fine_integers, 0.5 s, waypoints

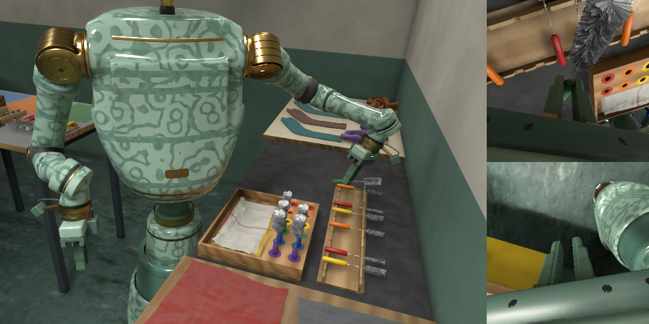R 247 -237 46, 13 -1 -99, -99 9 -13, 15. L 106 536 112, -7 -37 -93, 50 -82 29, 13. Base. Camera 987 -77 646, -86 26 -43, 27 96 5
24658,-23717,4616,-20591,22500,-1535,1490,10570,53631,11248,26906,7065,-2348,1280,0,0,0

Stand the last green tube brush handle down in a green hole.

24684,-23726,4624,-20593,22495,-1539,1490,15971,47258,12624,27429,1087,2978,913,1,-5,-6
